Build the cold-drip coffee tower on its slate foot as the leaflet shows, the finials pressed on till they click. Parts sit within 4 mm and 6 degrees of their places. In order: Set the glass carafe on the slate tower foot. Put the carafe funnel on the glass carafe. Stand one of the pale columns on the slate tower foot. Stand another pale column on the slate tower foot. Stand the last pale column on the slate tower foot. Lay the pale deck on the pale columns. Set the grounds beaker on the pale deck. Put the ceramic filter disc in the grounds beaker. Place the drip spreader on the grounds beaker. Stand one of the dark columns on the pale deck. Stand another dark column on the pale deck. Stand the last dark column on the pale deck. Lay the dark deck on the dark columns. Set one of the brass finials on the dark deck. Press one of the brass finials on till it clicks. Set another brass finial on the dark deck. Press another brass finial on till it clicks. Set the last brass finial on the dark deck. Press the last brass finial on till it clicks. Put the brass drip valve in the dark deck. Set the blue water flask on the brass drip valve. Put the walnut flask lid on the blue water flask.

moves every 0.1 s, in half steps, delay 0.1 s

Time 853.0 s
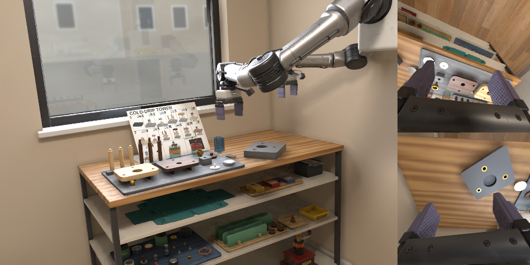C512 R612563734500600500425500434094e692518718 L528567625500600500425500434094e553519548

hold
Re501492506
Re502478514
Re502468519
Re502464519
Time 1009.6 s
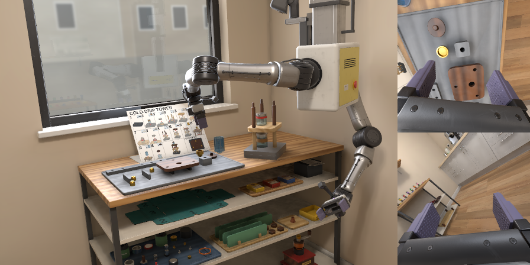C512 R623667604443495418429552546094e693613683 L496589693522598504520500402091e506519616

L409544472507478480500
L410550473507478482500
L415556476508478483500
L423560479506480484500
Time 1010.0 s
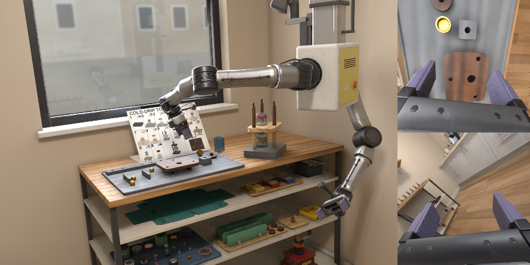C512 R623667604443495418429552546094e693613683 L476598687535593514536500407091e505529617

L441564484506486489500
L458560490504490494500
L479546496501494497500
L493530499
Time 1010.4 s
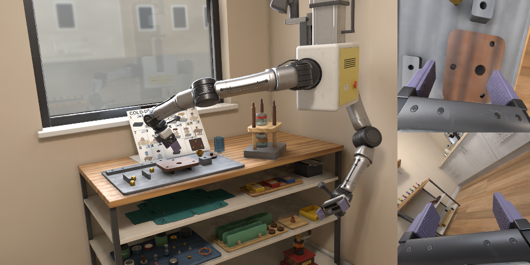C512 R623667604443495418429552546094e693613683 L463611683542588522547500412091e505542627

L498514501500500500500
hold
hold
hold
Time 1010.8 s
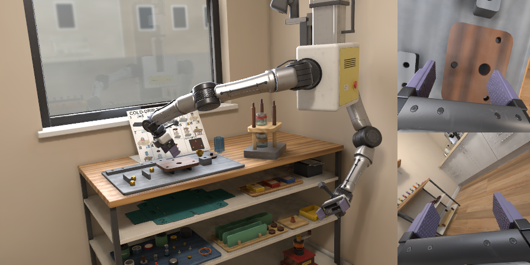C512 R623667604443495418429552546094e693613683 L462615682542588523548500412091e505545629

L505510502
L509520505
L516532511e503508507
L521540513
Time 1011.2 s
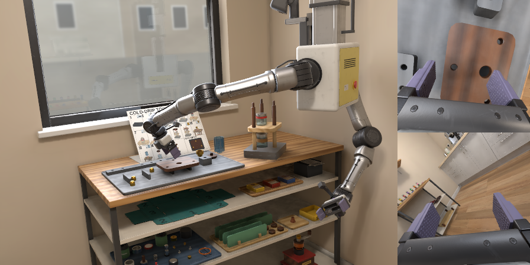C512 R623667604443495418429552546094e693613683 L463618683542588523548500412091e506546629

L517534510
L511524506
L505510502
hold
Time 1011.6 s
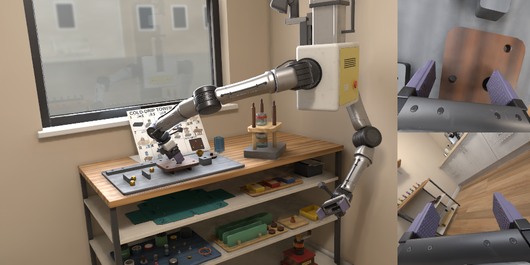C512 R623667604443495418429552546094e693613683 L466625685542588523548500412091e506549631

hold
L498500501498500501460
L500500500500500500460
L500500500500500500460
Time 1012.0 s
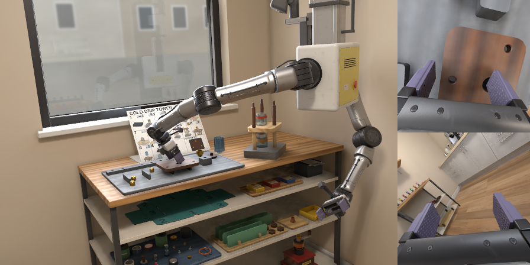C512 R623667604443495418429552546094e693613683 L466625685541588522548500412091e506549631

hold
hold
L500500500500500500460
L500500500500500500460
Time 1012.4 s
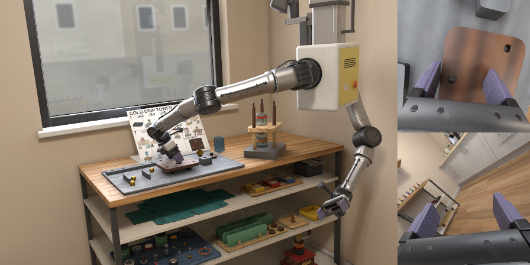C512 R623667604443495418429552546094e693613683 L466625685542588522548499412074e506549631

L500502500501500502490
L500502500500500500490
L500502500500500500490
hold
hold
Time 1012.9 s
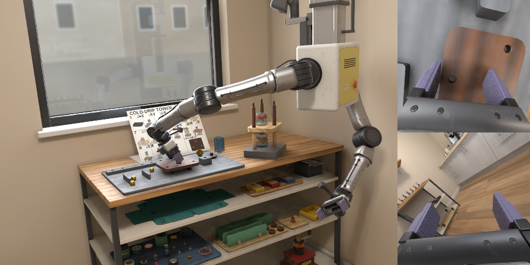C512 R623667604443495418429552546094e693613683 L466625685541588522548500412074e506549631

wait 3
L501492502
L503478501
L505452502500504500500
L512434503500508500500
L528420510500518500500e494442472
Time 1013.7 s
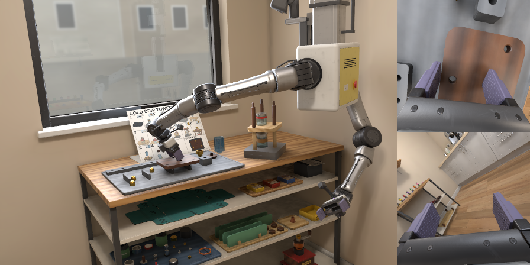C512 R623667604443495418429552546094e693613683 L467620685542588522547500412074e506546628

L549416514502530499500e492442477
L560422518502536499500e498450479
L564434518499538498500e498462490
L565444520499538498500e499464498
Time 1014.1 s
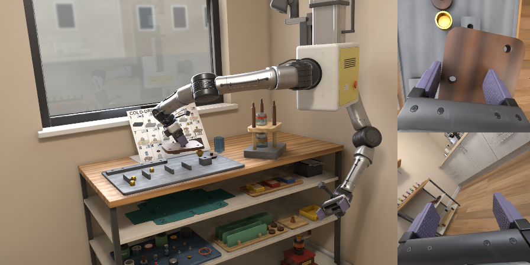C512 R623666604443495418429552546094e693613683 L478601688545588513526501403074e504532622

L565450520500538500500
L565452520500538500500
L564456518499540498500
L563460519499540498500
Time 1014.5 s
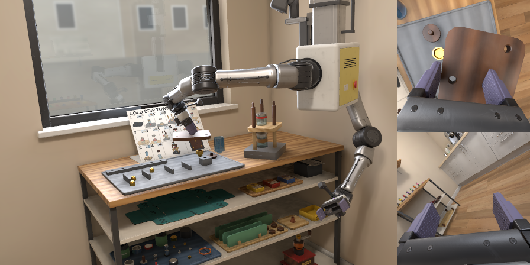C512 R623667604443495418429552546094e693613683 L492591692547589499497501400074e504526622

L563462521500538500500
L563464519500538500500
L563462519500538500500e501476523
L563464519499538498500e502474530
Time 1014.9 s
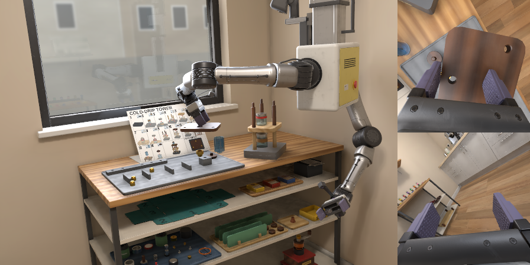C512 R623667604443495418429552546094e693613683 L504584696545589487472501404074e504523625

L563466519499538498500e503476532
L563468519500538500500e503478538
L561466520500536500500
L561466520500536500500
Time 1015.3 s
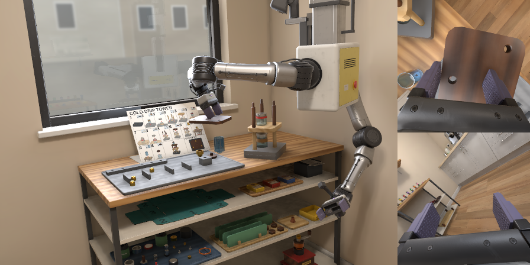C512 R623667604443495418429552546094e693613683 L518577700540588475445501416074e505518632

L561466520500538500500
L561466520500538500500
L562466521500538500500
L562466521500538500500
